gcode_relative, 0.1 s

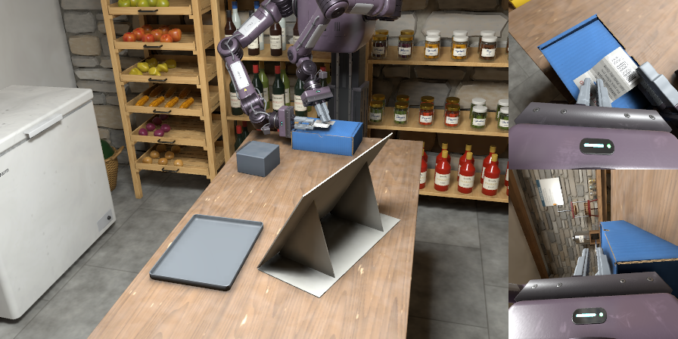R 450 67 939, -10 99 0, 0 0 -100, 13. L 365 90 931, 37 54 -76, 83 -56 0, 10. Base. Camera 2157 848 1694, -76 -47 -45, -49 87 -6

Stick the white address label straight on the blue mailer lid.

T2 G91 G1 X0.0 Y0.0 Z0.0 A0.0 B0.0 C0.0 S10.0
